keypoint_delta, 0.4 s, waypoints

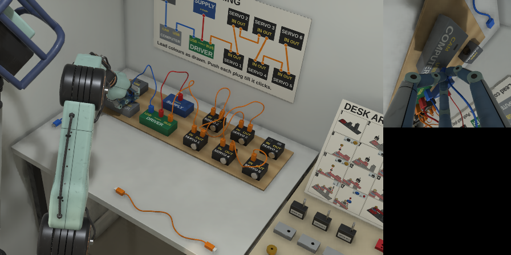R -151 1083 1457, 39 77 51, 40 -64 66, 7, tips 0 -10 139, 13 -2 144, -12 -2 143. Base. Camera 1152, 3 64 77, 100 -5 0

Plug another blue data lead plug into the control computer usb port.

R501512501496507492503496505t500506497i466493475m533492475 B500500500
